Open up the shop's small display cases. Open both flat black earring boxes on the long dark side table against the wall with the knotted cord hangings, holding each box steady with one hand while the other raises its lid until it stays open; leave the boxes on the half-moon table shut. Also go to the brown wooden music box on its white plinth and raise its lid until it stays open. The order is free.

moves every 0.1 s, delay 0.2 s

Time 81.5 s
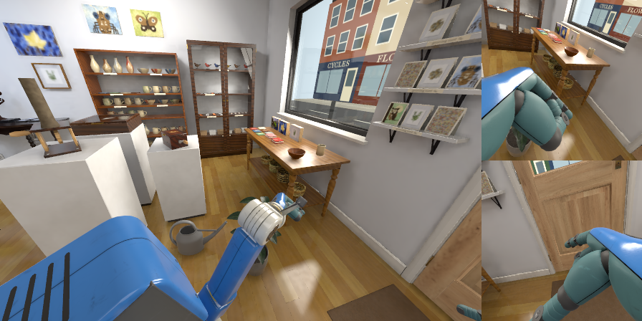C526 R616591284505557582600500494093t520473617i522617619m506544574e573636206 L546591346581557514518500402000t521456581i517453624m506457574e472635296 E542525

hold
hold
hold
hold
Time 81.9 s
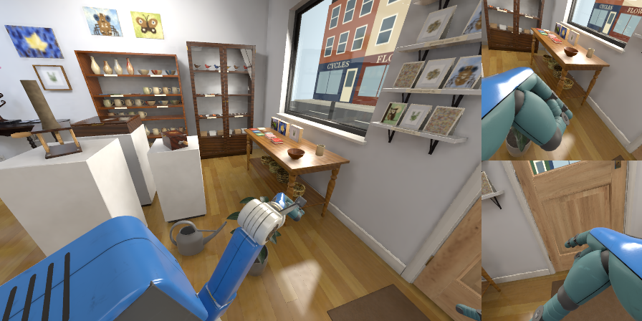C526 R615591285505557582600500494093t520473617i522617619m506544574e573636206 L546591347581557514518500402000t521456581i517453624m506457574e472636297 E542525

hold
B501503500
B503510499
B506520499
B509531499
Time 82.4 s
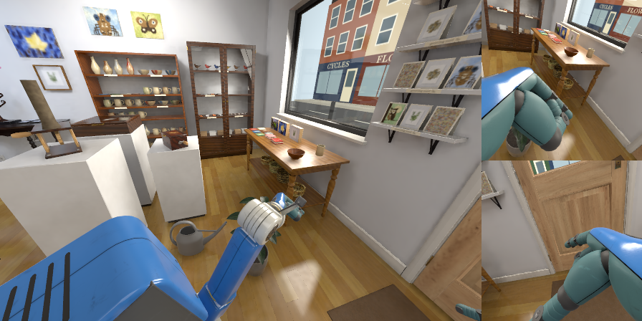C525 R615591285505557582600500494093t520473617i522617619m506544574e572636207 L545591347581557515518500402000t521456581i517453624m506457574e471636298 E542525

B512540498
B514547497
B517554497
B518559497
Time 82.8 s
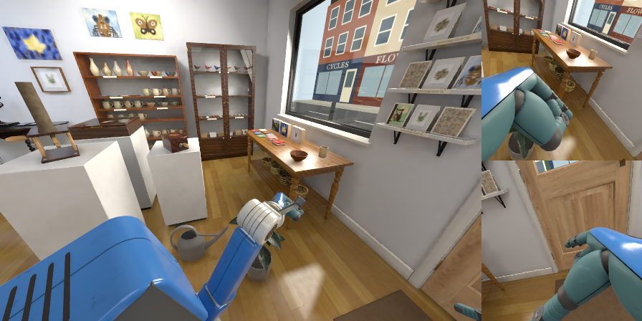C525 R615591286505557582600500494093t520473617i522617619m506544574e572636208 L545591347581557514518500402000t521456581i517453624m506457574e470636298 E542525

B519562497
B520564496
B520565496
B519563497
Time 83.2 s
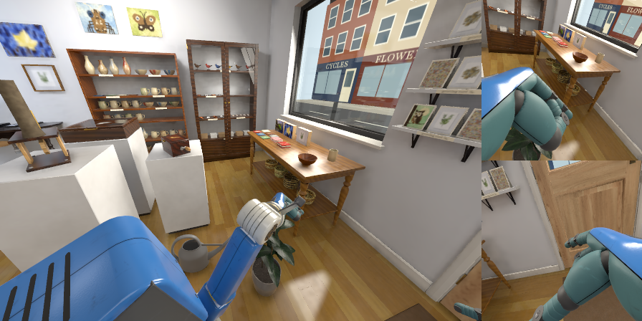C526 R615591285505557582600500494093t520473617i522617619m506544574e573636207 L545591347581557514518500402000t521456581i517453624m506457574e471636297 E542525

B518560497
B517555497
B515547498
B512540498
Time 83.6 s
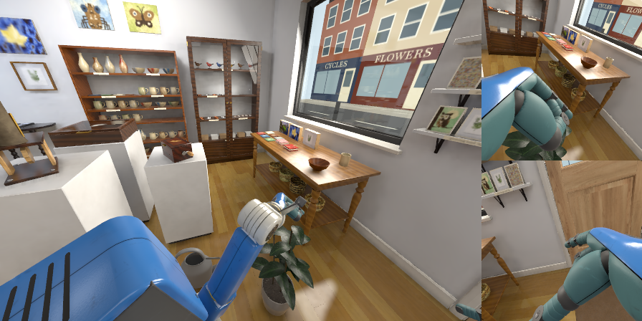C526 R615591285505557582600500494093t520473617i522617619m506544574e572636208 L546591347581557514518499402000t521456581i517453624m506457574e471635299 E542525

B509532498
B507523499
B504513500
B501506498
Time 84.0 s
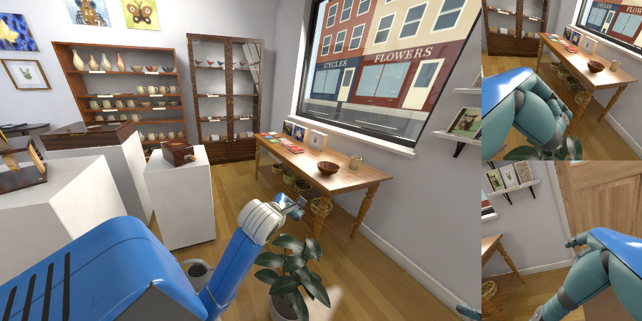C526 R616591284505557582600500494093t520473617i522617619m506544574e573636206 L546591346581557514518499402000t521456581i517453624m506457574e472635297 E542525

B499509493
B498519486
B497531478
B496541471
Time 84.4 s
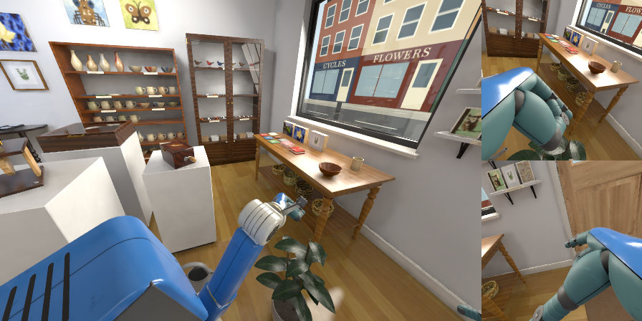C525 R615592285505557582600500494093t520473617i522617619m506544574e571636208 L545591347581557515518500402000t521456581i517453624m506457574e470636298 E542525

B496550464
B496556459
B496560456
B495564453
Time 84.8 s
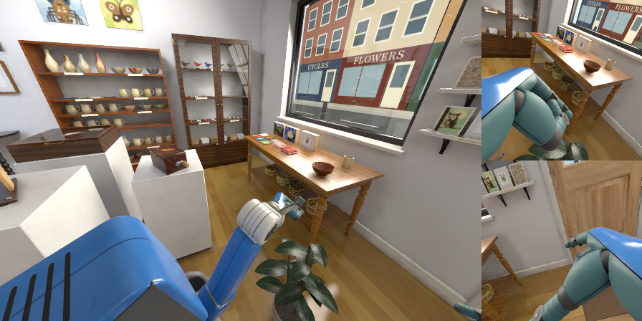C525 R615591285505557582600500494093t520473617i522617619m506544574e569636208 L545591347581557514518500402000t521456581i517453624m506457574e469636300 E542525

B495566451
B496566451
B496564453
B496560456
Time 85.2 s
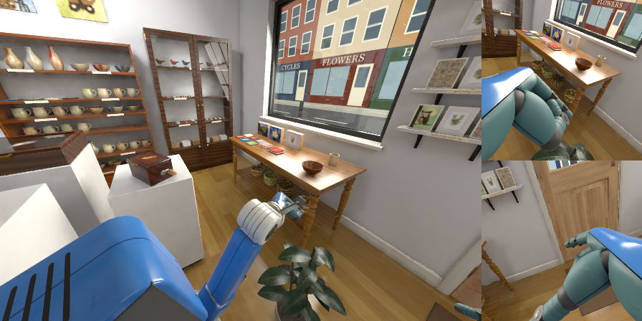C526 R615591285505557582600500494093t520473617i522617619m506544574e570636208 L546591347581557514518500402000t521456581i517453624m506457574e470636300 E542525

B496554460
B496547465
B496538472
B497529479
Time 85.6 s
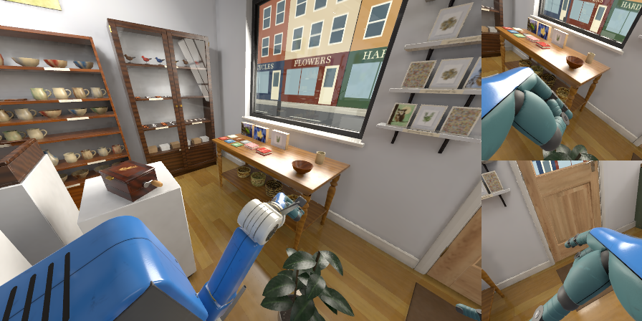C526 R616591285505557582600500494093t520473617i522617619m506544574e572636206 L546591347581557514518499402000t521456581i517453624m506457574e472635298 E542525

B499518487
hold
hold
hold
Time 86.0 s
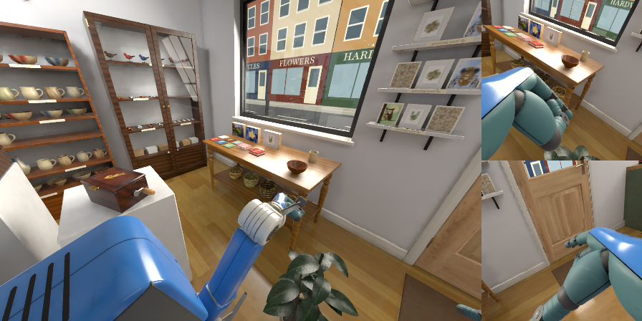C526 R616591284505557582600499494093t520473617i522617619m506544574e574636205 L547591346581557514518499402000t521456581i517453624m506457574e474635296 E542525

hold
hold
hold
hold
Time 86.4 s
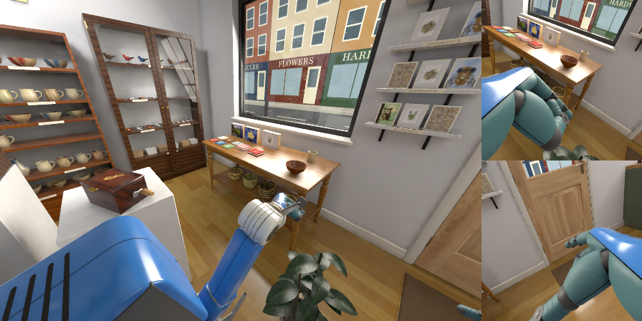C526 R615591285505557582600500494093t520473617i522617619m506544574e573636206 L546591347581557514518500402000t521456581i517453624m506457574e472636297 E542525

hold
hold
L487502507499497500500e484499508
L474506516497493499500e473499509
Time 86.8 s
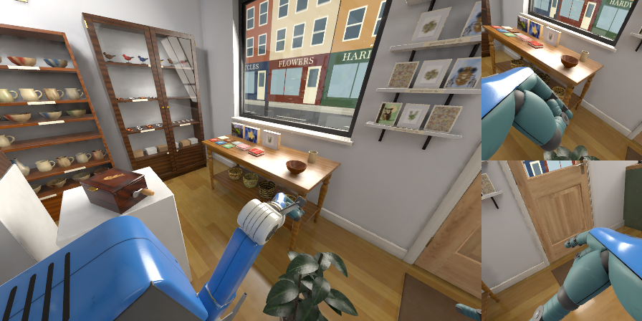C526 R615591285505557582600500494093t520473617i522617619m506544574e573636206 L546591347581557514518500402000t521456581i517453624m506457574e472636297 E542525

L464508523496490499500e474501501
L458510527495489499500e478502494
L455511527495489500500
L454511527495488500500
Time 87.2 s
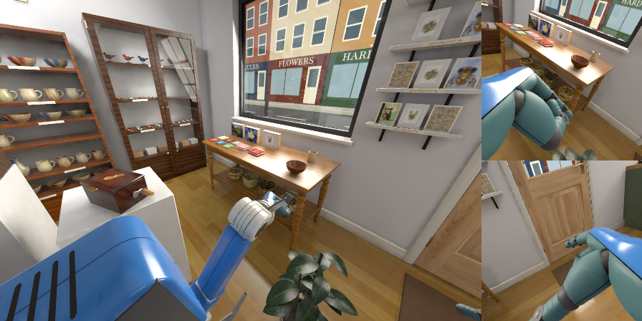C526 R615591285505557582600500494093t520473617i522617619m506544574e573636206 L534594354580557521528495404000t521456581i517453624m506457574e461636297 E542525

L453511524496488500500
L452511521497488500500
L450510518497487500500e479502489
L450509515497487500500e479501490
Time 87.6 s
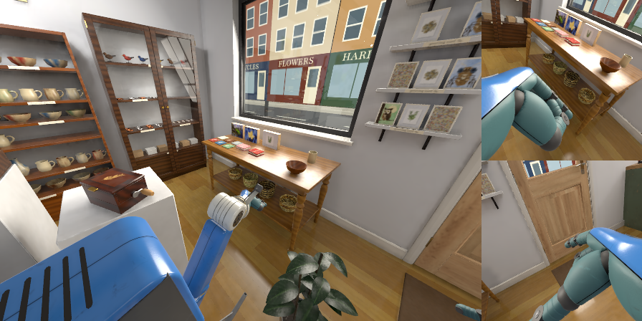C526 R615591285505557582600500494093t520473617i522617619m506544574e573636206 L514600366576558530544488411000t521456581i517453624m506457574e453637293 E542525

L448509513497488500500
L448508511497488500500
L448507509498488500500
L448506506498488500500
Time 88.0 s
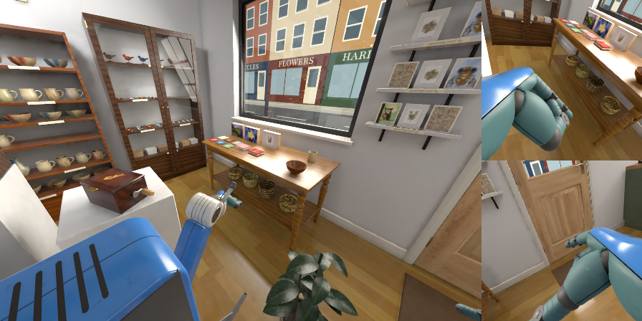C526 R615591285505557582600500494093t520473617i522617619m506544574e573636206 L491604373570559540559484421000t521456581i517453624m506457574e445637288 E542525

L448505503498488500500e482498486
L447504500499488501500e481498485
L446502498500489501500
L446501497500489501500
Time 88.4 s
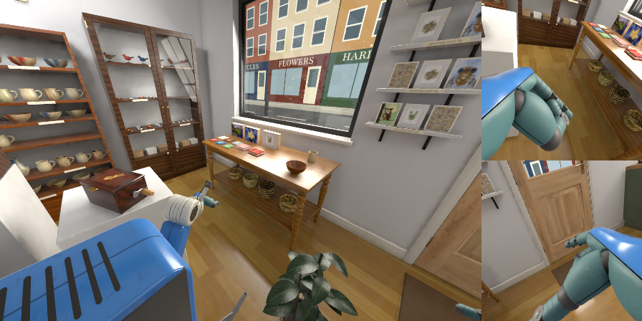C526 R615591285505557582600500494093t520473617i522617619m506544574e573636206 L468608376562561550572481433000t521456581i517453624m506457574e437637281 E542525

L447500495499488501500
L447499493499488501500
L447497490500489502500
L447495487501489503500e485495482
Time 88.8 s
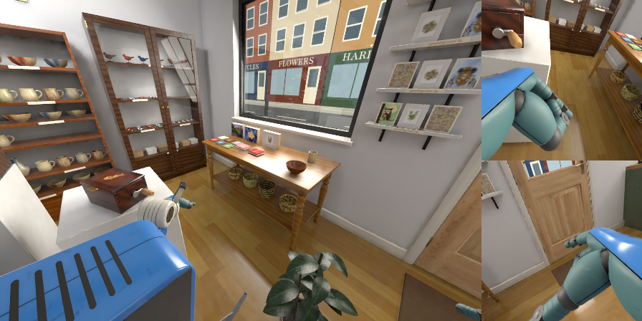C526 R615591285505557582600500494093t520473617i522617619m506544574e573636206 L445608374552562559583482447000t521456581i517453624m506457574e432636275 E542525

L449493485502489503500e486495481
L449492483502489502500e487495482
L451491481502489502500e488496484
L451489480502488503500e489495485
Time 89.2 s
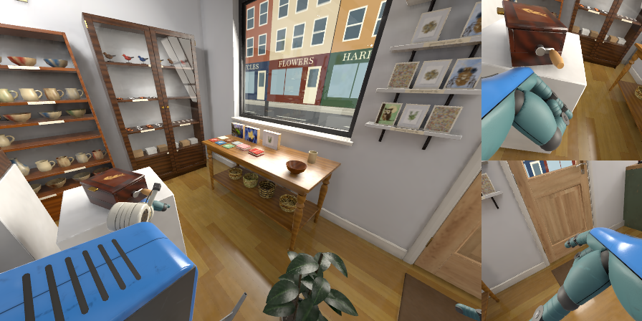C526 R616591285505557582600500494093t520473617i522617619m506544574e573636206 L419606368538562568591486462000t521456581i517453624m506457574e426634268 E542525

L452487479502489503500
L453485476502489503500
L456482474503490504500
L458480472504490504500
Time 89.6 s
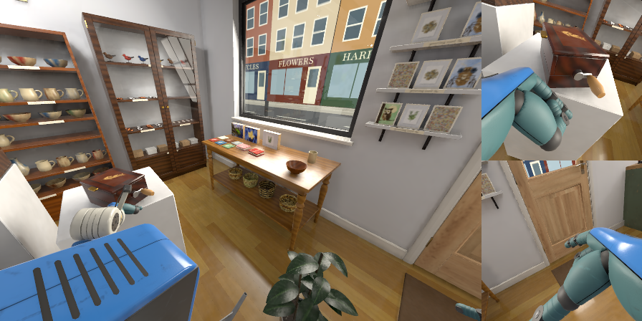C526 R616591285505557582600500494093t520473617i522617619m506544574e573636206 L397602359524562575597490478000t521456581i517453624m506457574e421631261 E542525

L458480472503490504500
L457480474503489504500e488491487
L455483486503490504500
L452488499503492503500
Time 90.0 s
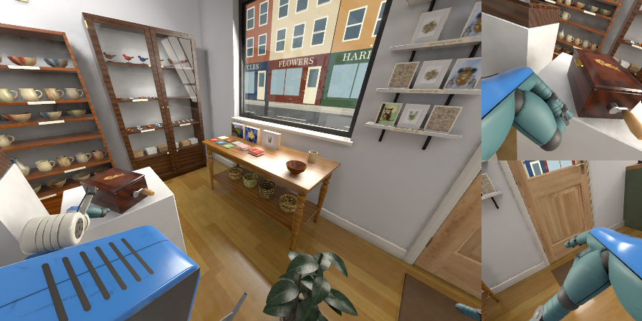C526 R616591285505557582600500494093t520473617i522617619m506544574e573636206 L381594349511559580599496490000t521456581i517453624m506457574e417628255 E542525

L455496517502495502500
L459503531
L463506539
L467507540e486488528
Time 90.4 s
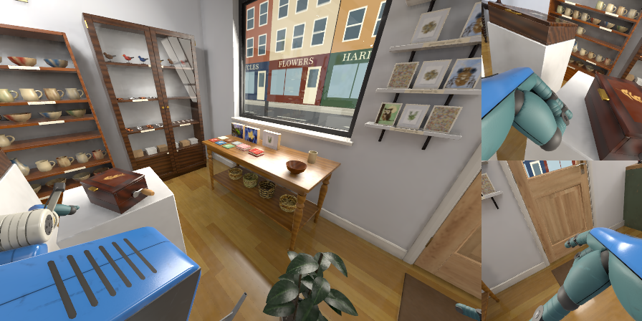C526 R616591285505557582600500494093t520473617i522617619m506544574e573636206 L358591354501557582600500499000t521456581i517453624m506457574e410624262 E542525

L475506533e489489522
L483504522
L492501511
hold
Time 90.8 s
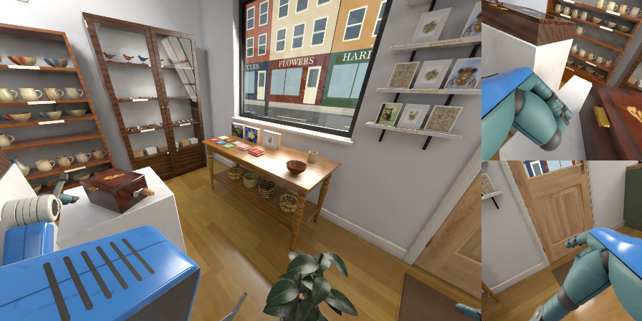C526 R616591285505557582600500494093t520473617i522617619m506544574e574636206 L347595368501557582600500500000t521456581i517453624m506457574e405619271 E542525

hold
hold
hold
hold
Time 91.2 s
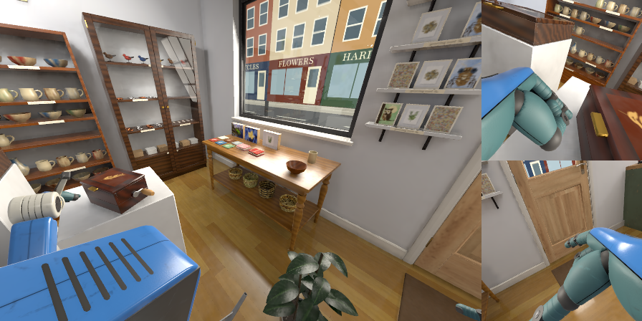C526 R616591285505557582600500494093t520473617i522617619m506544574e573636206 L346595369500557582600500500000t521456581i517453624m506457574e405619272 E542525

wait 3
L503502501
L505506505
L507509508500501501500
L508510510
L509509513
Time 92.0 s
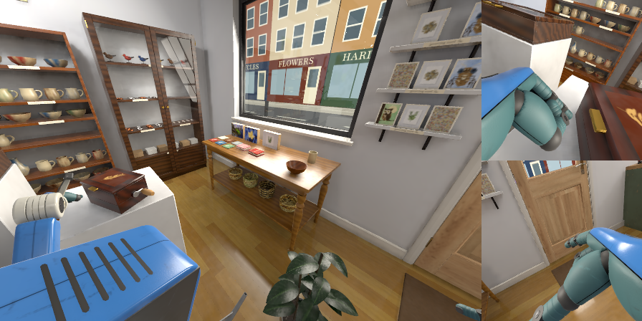C526 R616591285505557582600500494093t520473617i522617619m506544574e573636206 L348597371500557582600500499000t521456581i517453624m506457574e407620273 E542525

L508505514
L506501512
L504498508
L502493504
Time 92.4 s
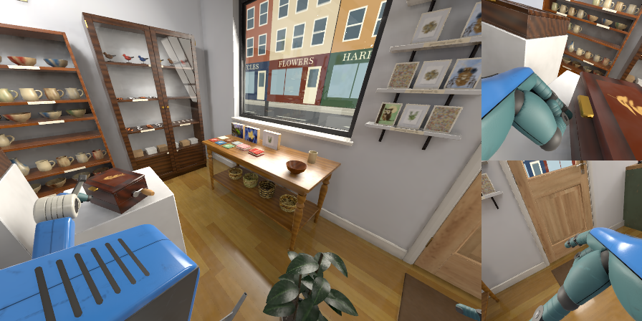C526 R616591285505557582600500494093t520473617i522617619m506544574e573636206 L351601376501557582600501499000t521456581i517453624m506457574e409622276 E542525

L501489501
L501487499
L500486499
L500479500
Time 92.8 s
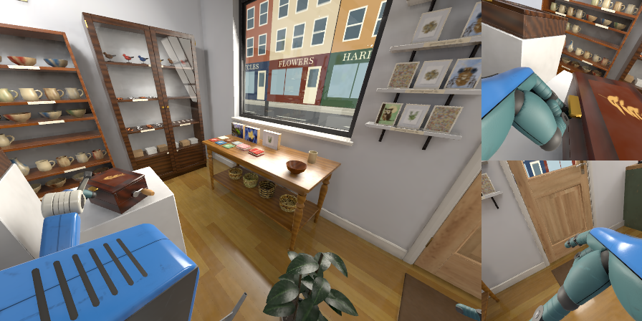C526 R616591285505557582600500494093t520473617i522617619m506544574e573636206 L352598378501557582600501499000t521456581i517453624m506457574e408621279 E542525

L502469502e487486509
L504461506i500498501
L505458511
L508456517
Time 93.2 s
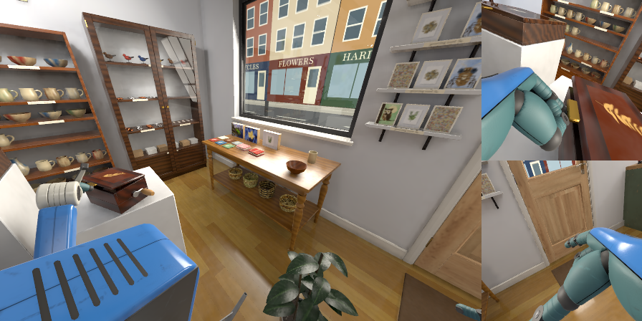C526 R616591285505557582600500494093t520473617i522617619m506544574e574636206 L352586380501557582600501499000t521456581i517453624m506457574e403615283 E542525

L510456523
L512460529e491469531
L514465533e494468530
L516471537i500501500e500471531
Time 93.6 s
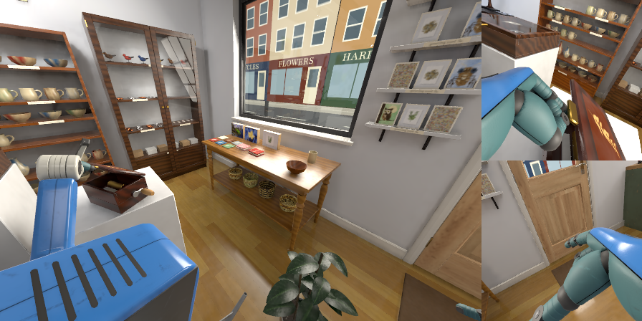C526 R616591285505557582600500494093t520473617i522617619m506544574e574636206 L356568390501557582600501499000t521456581i517451625m506457574e399603295 E542525

L517477540e503472531
L517484540
L515489537i500501500
L513493532
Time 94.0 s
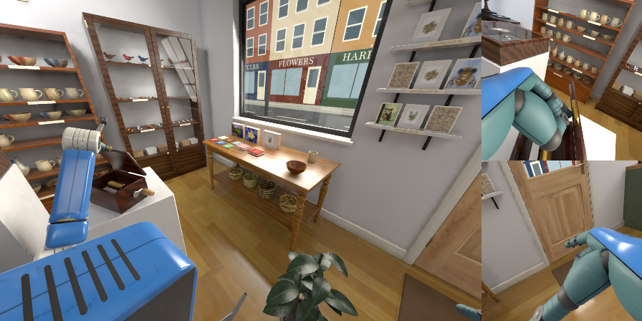C526 R616591285505557582600500494093t520473617i522617619m506544574e573636206 L362560405501557582600501499000t521456581i517452625m506457574e399591308 E542525

L510497524
L506498513
hold
hold
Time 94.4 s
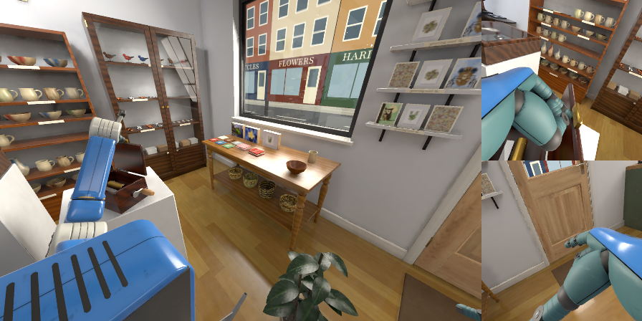C526 R616591285505557582600500494093t520473617i522617619m506544574e573636206 L367558418500557582600501499000t521456581i517452624m506457574e402586315 E542525

hold
L495496486
L491493473e491507485
L493490461
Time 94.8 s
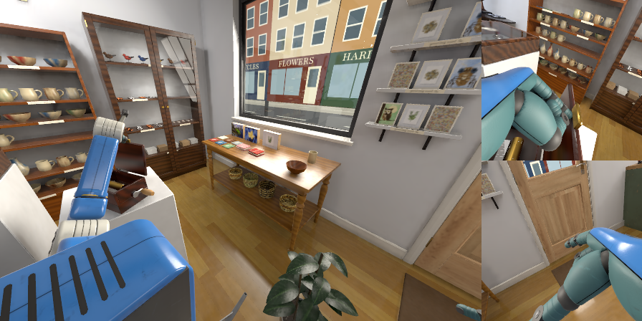C526 R616591285505557582600500494093t520473617i522617619m506544574e573636206 L366557415501557582600501499000t521456581i517452624m506457574e402586314 E542525

L499489454
L509489452
L516488454
L520488456e496510486
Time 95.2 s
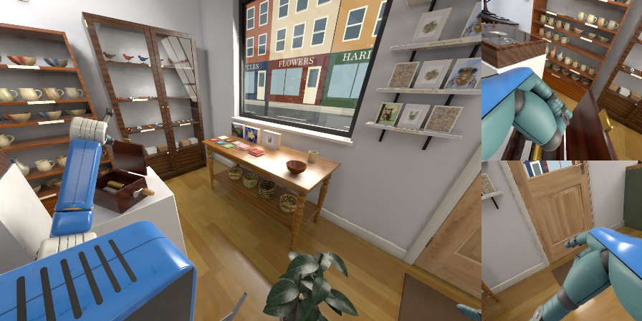C526 R616591285505557582600500494093t520473617i522617619m506544574e574636206 L367553396500557582600501499000t521456581i517452624m506457574e399592306 E542525

L522489457e496507487
L518491465
L512493476
L506496488
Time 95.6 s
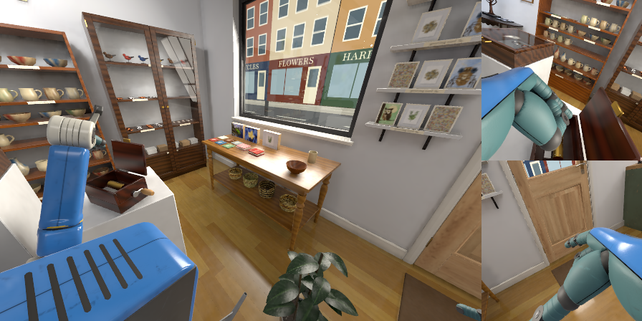C526 R616591285505557582600500494093t520473617i522617619m506544574e574636206 L375550382500556583600501499000t521456581i517452624m506457574e397596301 E542525

L502498496
hold
hold
hold
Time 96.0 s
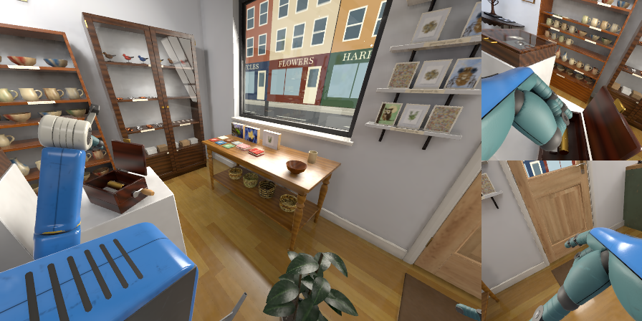C526 R616591285505557582600500494093t520473617i522617619m506544574e574636206 L376549379500557582600501499000t521456581i517452624m506457574e397597301 E542525

hold
hold
hold
hold
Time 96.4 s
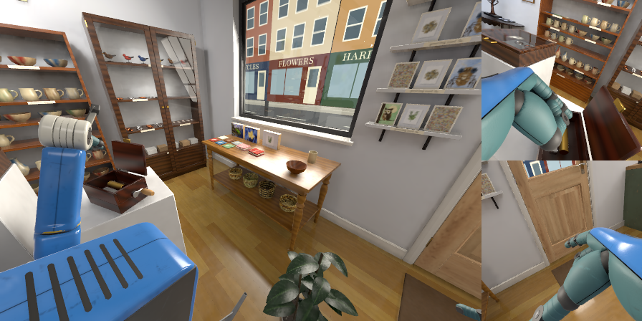C526 R616591285505557582600500494093t520473617i522617619m506544574e574636206 L376549379501557582600501499000t521456581i517452624m506457574e397597301 E542525

hold
hold
hold
hold
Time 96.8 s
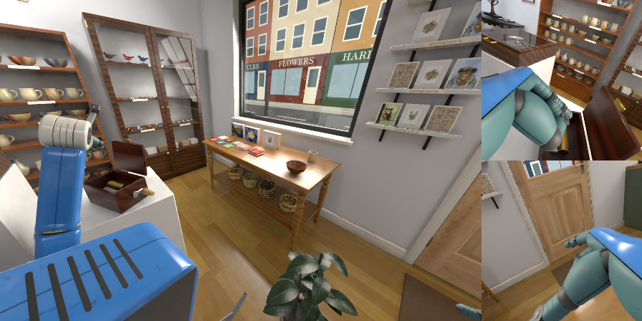C526 R616591285505557582600500494093t520473617i522617619m506544574e574636206 L376549379501557582600501499000t521456581i517452624m506457574e397597301 E542525

done
